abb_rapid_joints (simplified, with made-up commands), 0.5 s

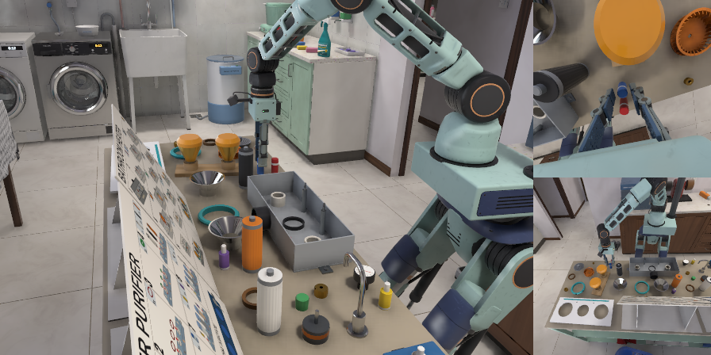R joints 8 48 -41 94 39 52 -67, 457 -320 874, 0 -1 -100, 4 -100 1, 34. Torso joints 352. Base. Camera 663 894 1361, -17 -90 -41, -98 17 2
MoveAbsJ [8.2,48.3,-41.2,94.5,38.5,51.8,-66.9], v10, fine, tool0;
g_MoveTo 34.4;
Set_torso [351.7];
Set_base [0.0,0.0,0.0];

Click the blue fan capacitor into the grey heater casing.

MoveAbsJ [8.4,48.4,-41.1,94.5,38.6,51.5,-67.0], v10, fine, tool0;
g_MoveTo 9.4;
